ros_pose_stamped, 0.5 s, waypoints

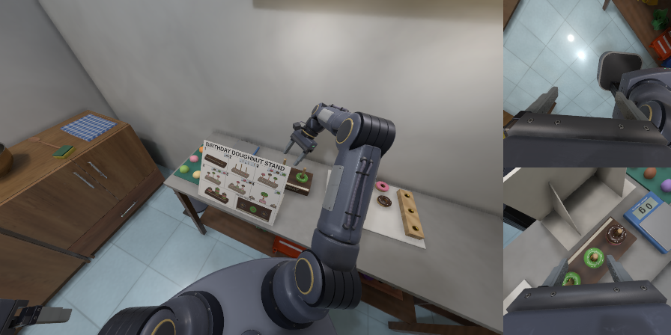R 526 -341 973, -9 49 -87, 98 18 0, 73. L 142 401 1086, 0 0 -100, 0 -100 0, 110. Base. Camera 47 -20 1530, 63 -17 -76, -26 -96 0
right_pose: {position: {x: 0.5259, y: -0.3407, z: 0.9733}, orientation: {x: -0.617, y: -0.744, z: -0.164, w: 0.198}}
right_gripper: {position: 0.0734}
left_pose: {position: {x: 0.1416, y: 0.4012, z: 1.0859}, orientation: {x: -1.000, y: 0.000, z: 0.001, w: 0.001}}
left_gripper: {position: 0.1100}
base: {forward: 0.0000, left: 0.0000, turn_left: 0.000}

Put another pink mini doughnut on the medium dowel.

right_pose: {position: {x: 0.4498, y: -0.4837, z: 0.9964}, orientation: {x: -0.785, y: -0.562, z: -0.213, w: 0.149}}
left_pose: {position: {x: 0.1411, y: 0.4010, z: 1.0861}, orientation: {x: -1.000, y: 0.000, z: 0.001, w: 0.001}}
base: {forward: 0.0000, left: 0.0001, turn_left: 0.001}
